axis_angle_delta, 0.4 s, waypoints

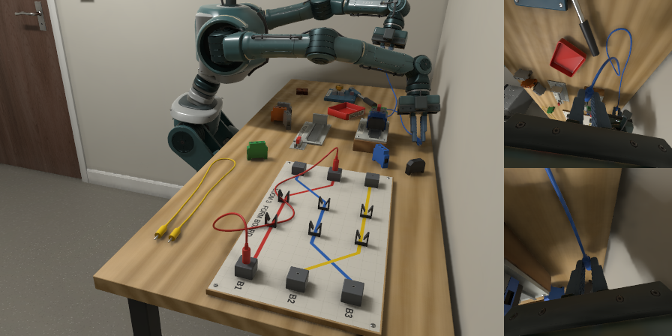R 646 -345 37, 7 -50 -86, 100 -3 10, 12. L 563 -27 174, -22 -45 -87, 94 -33 -6, 13. Base. Camera 316 -1524 498, -12 89 -45, 99 14 1

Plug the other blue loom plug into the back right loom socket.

right position: -0.8 0.9 9.3; rotation: 0.98 -0.02 -0.19 17.6; gripper: 0.0
left position: 1.2 2.6 5.3; rotation: 0.07 -0.73 -0.68 29.7; gripper: 0.0
base: 0.0 0.0 0.0
